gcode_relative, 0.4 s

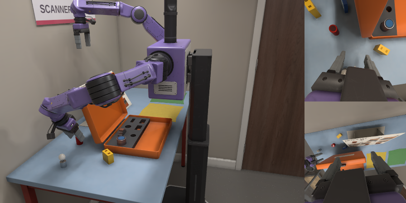R 581 -83 1296, 0 0 -100, 0 -100 0, 94. L 444 322 927, -13 -45 -88, -97 26 1, 60. Base. Camera -137 1129 1453, 23 -90 -36, -97 -24 -2

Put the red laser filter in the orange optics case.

T2 G91 G1 X53.3 Y-56.2 Z-18.6 A3.4 B-1.1 C-4.0 S60.3
